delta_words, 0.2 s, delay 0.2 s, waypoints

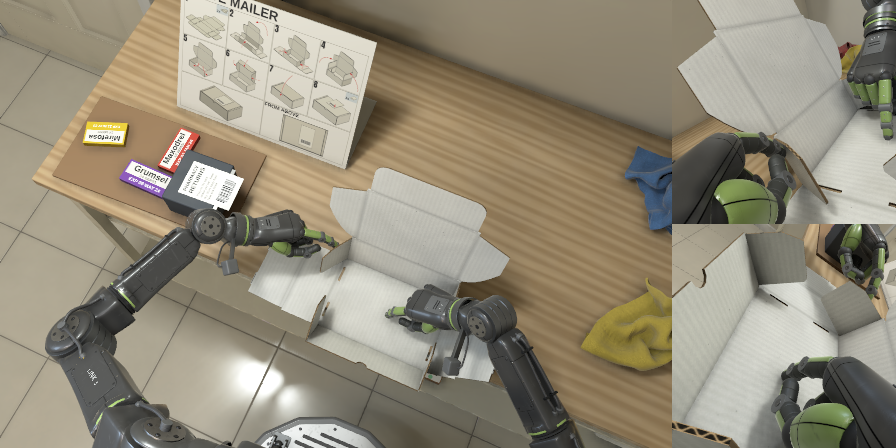R 165 1246 279, 0 100 -5, -85 3 53, 0, tips 33 78 95, 28 109 122, 5 40 64, -10 38 58, -22 38 54. L -59 1214 416, 48 85 -22, -84 37 -40, 0, tips 32 -78 95, 27 -108 122, 5 -40 64, -10 -37 59, -22 -37 55. Base. Camera 2058, 0 93 37, 100 0 0

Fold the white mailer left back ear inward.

R right 2 down 7 near 2 tipnear 1 tipright 2i499496501m500500500r500500501l500500500 L right 47 down 13 near 3 tipaway 14 ccw 1 tipright 5t500499500i503498499m500500500r500500500l500500500 B500500500
